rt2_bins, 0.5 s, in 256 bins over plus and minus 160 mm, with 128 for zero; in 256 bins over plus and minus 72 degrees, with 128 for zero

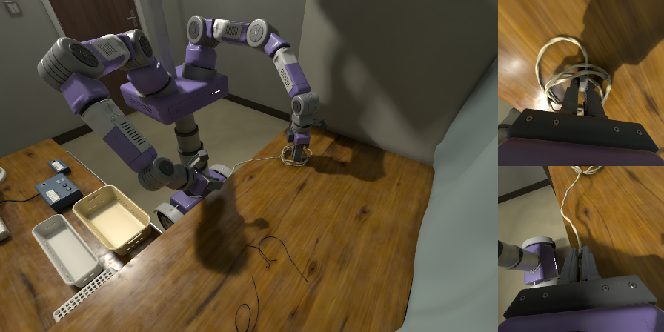R 468 -253 42, 13 73 -67, 98 -17 0, 11. L 594 68 13, 0 0 -100, 67 -74 0, 16. Camera 867 -600 579, -45 59 -66, 80 61 0

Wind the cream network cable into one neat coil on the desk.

0 128 128 128 128 128 128 255 122 120 128 128 128 115 255
